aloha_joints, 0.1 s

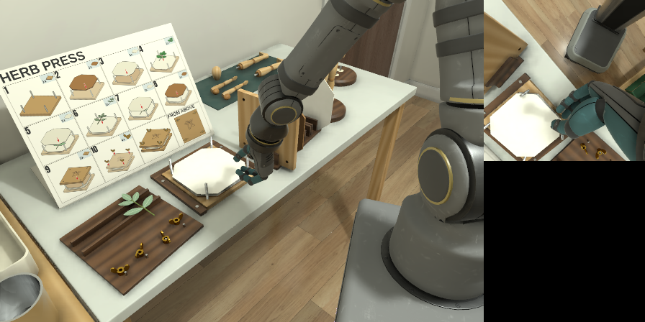R joints 63 21 40 134 -58 14 -130, 412 -168 97, 78 -32 -53, -49 20 -85, 12, tips 13 27 104, 18 52 105, 3 52 105. Torso joints 579. Base. Camera 186 409 586, 29 -74 -61, -94 -34 -2
[1.096, 0.372, 0.700, 2.345, -1.020, 0.250, -2.262, 0.15, 0.013, 0.027, 0.104, 0.018, 0.052, 0.105, 0.003, 0.052, 0.105, 0.579, 0.000, 0.000, 0.000]

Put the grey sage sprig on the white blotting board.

[1.100, 0.379, 0.711, 2.337, -1.004, 0.264, -2.263, 0.17, 0.013, 0.026, 0.104, 0.018, 0.052, 0.105, 0.003, 0.052, 0.105, 0.579, 0.000, 0.000, 0.000]
